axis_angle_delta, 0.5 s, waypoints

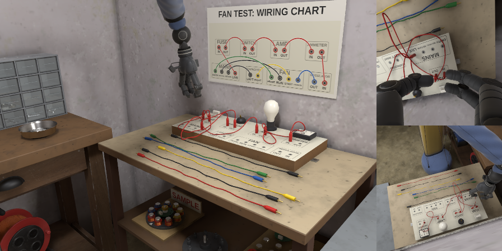R 1017 -77 158, 10 -11 -99, 47 88 -5, 22, tips 0 -23 156, 15 22 159, -15 22 158. Base. Camera -93 -909 496, 75 58 -32, 60 -80 -4

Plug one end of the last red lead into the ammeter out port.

position: -10.6 0.1 -1.4; rotation: 0.07 0.30 0.95 33.6; gripper: 2.8; thumb: 0.0 -0.4 0.3; index: 0.0 0.3 0.2; middle: 0.0 0.2 0.2
base: 0.0 0.0 0.0
